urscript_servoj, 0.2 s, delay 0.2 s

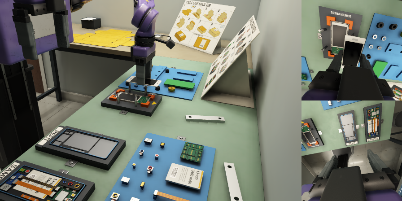R joints 158 66 46 123 81 116 -170, 381 -272 259, 0 0 -100, 0 -100 0, 94. L joints 117 22 55 100 -46 -76 -94, 481 69 76, 1 1 -100, 0 100 1, 54. Torso joints 698. Base. Camera 767 -700 411, -28 84 -46, 94 34 4
servoj([2.7540, 1.1580, 0.7975, 2.1551, 1.4170, 2.0293, -2.9741]) # right
rq_move(0) # right
servoj([2.0461, 0.3871, 0.9599, 1.7481, -0.8061, -1.3232, -1.6334]) # left
rq_move(108) # left
set_torso([0.698])
set_base([0.000, 0.000, 0.0000])

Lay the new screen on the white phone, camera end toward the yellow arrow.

servoj([2.7536, 1.1573, 0.7987, 2.1550, 1.4185, 2.0286, -2.9730]) # right
servoj([2.0312, 0.2520, 0.9893, 1.7306, -0.7994, -1.2811, -1.5386]) # left
rq_move(118) # left
set_base([0.000, 0.000, -0.0004])
